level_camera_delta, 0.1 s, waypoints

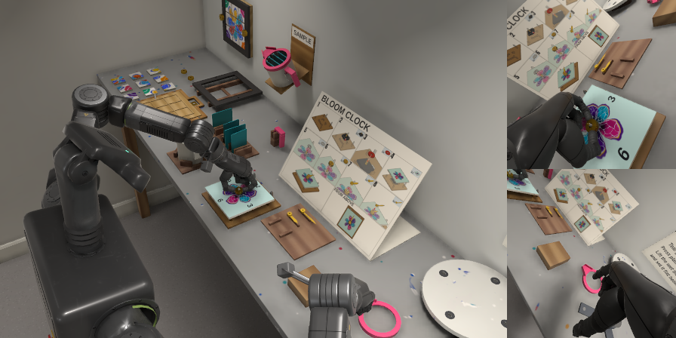R 174 846 575, 0 100 0, 56 0 83, 61, tips 15 -5 125, 15 99 125, 6 43 74, -10 41 65, -21 39 59. L -46 941 1062, -1 100 0, -100 -1 -7, 9, tips 16 -30 106, 19 -63 108, 7 -45 63, -10 -43 56, -22 -42 51. Base. Camera 979, 0 63 78, 100 0 0

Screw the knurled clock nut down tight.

R500500499500500500501t500499500i500500499m500500500r500500498l500500500 L500500499499521500491t502488494i502514492m500500500r500500500l500500500 B500501500
